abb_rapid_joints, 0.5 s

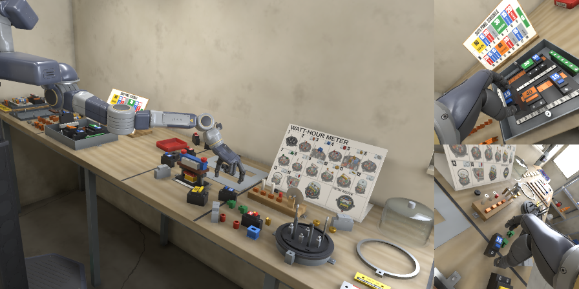R joints 95 84 -87 39 60 -57 42, 239 -856 105, 0 0 -100, 0 -100 0, 80, tips 15 -1 124, 24 94 126, 7 94 126, -10 40 66, -22 40 59. L joints 59 89 -91 115 64 -61 45, 471 164 143, 0 0 -100, -95 32 0, 39, tips 15 -17 124, 24 -71 125, 6 -71 125, -10 -42 56, -22 -42 51. Torso joints 588. Base. Camera -873 -1172 658, 89 30 -34, 35 -93 9
T_ROB_R: MoveAbsJ [94.7,84.0,-87.3,39.4,60.0,-57.4,42.2], vmax, fine, tool0;
T_ROB_R: g_MoveTo 80.4;
T_ROB_R: Set_thumb [14.9,-0.9,124.5];
T_ROB_R: Set_index [23.6,94.4,125.6];
T_ROB_R: Set_middle [6.5,94.5,125.7];
T_ROB_R: Set_ring [-9.8,40.4,65.9];
T_ROB_R: Set_little [-21.7,39.5,59.2];
T_ROB_L: MoveAbsJ [58.6,89.3,-91.2,115.3,63.8,-61.1,44.6], vmax, fine, tool0;
T_ROB_L: g_MoveTo 38.7;
T_ROB_L: Set_thumb [15.2,-17.3,124.2];
T_ROB_L: Set_index [23.8,-71.2,125.3];
T_ROB_L: Set_middle [6.4,-70.8,125.3];
T_ROB_L: Set_ring [-9.8,-42.4,56.2];
T_ROB_L: Set_little [-21.7,-41.5,51.2];
Set_torso [588.0];
Set_base [0.0,0.0,0.0];

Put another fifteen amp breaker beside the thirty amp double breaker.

T_ROB_R: MoveAbsJ [93.5,82.3,-86.9,35.7,60.0,-55.4,40.9], vmax, fine, tool0;
T_ROB_R: g_MoveTo 71.2;
T_ROB_R: Set_thumb [14.9,4.1,124.5];
T_ROB_R: Set_index [23.6,90.4,125.6];
T_ROB_R: Set_middle [6.5,90.5,125.7];
T_ROB_R: Set_ring [-9.8,40.4,65.7];
T_ROB_R: Set_little [-21.5,39.3,58.8];
T_ROB_L: MoveAbsJ [58.7,87.9,-92.5,114.8,62.2,-59.8,44.1], vmax, fine, tool0;
T_ROB_L: g_MoveTo 23.8;
T_ROB_L: Set_thumb [16.7,-38.4,119.3];
T_ROB_L: Set_index [22.8,-61.6,123.2];
T_ROB_L: Set_middle [6.2,-60.9,122.5];
T_ROB_L: Set_ring [-10.1,-41.8,56.2];
T_ROB_L: Set_little [-21.3,-41.5,51.1];
Set_base [-0.1,-0.1,0.0];
